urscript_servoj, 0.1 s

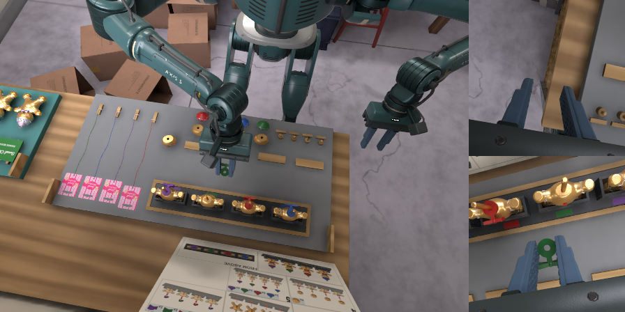R joints 104 24 -103 91 85 -74 -113, 551 -75 143, 34 1 -94, 2 -100 0, 21. L joints 106 80 -107 133 73 -75 -124, 396 307 111, 36 2 -93, 1 -100 -1, 34. Torso joints 330. Base. Camera 733 -22 746, -35 -6 -94, -17 98 1
servoj([1.8166, 0.4184, -1.7981, 1.5807, 1.4767, -1.2980, -1.9704]) # right
rq_move(207) # right
servoj([1.8521, 1.3905, -1.8733, 2.3192, 1.2750, -1.3115, -2.1612]) # left
rq_move(177) # left
set_torso([0.330])
set_base([0.000, 0.000, 0.0000])

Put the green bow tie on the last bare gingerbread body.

servoj([1.8197, 0.4328, -1.7966, 1.4686, 1.5081, -1.2898, -2.1006]) # right
rq_move(255) # right
servoj([1.8542, 1.3906, -1.8716, 2.3191, 1.2783, -1.3142, -2.1625]) # left
set_torso([0.329])
